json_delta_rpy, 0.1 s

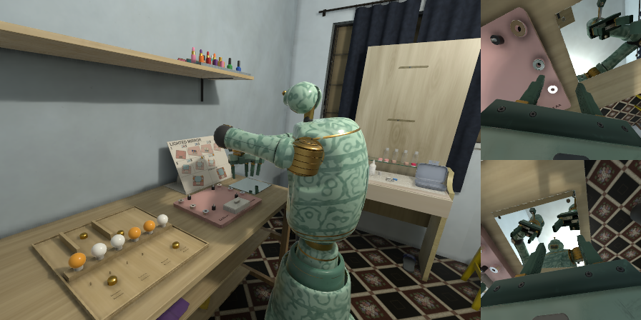R 409 -323 58, 4 16 -99, -26 -95 -16, 62. L 436 -116 107, -8 -5 -100, -78 -62 9, 62. Base. Camera 66 972 500, 31 -91 -26, -94 -34 5

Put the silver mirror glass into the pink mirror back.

{"left": {"position": {"x": 3.1, "y": -15.1, "z": -4.8}, "rotation": {"roll": -0.7, "pitch": 0.6, "yaw": 8.7}}}
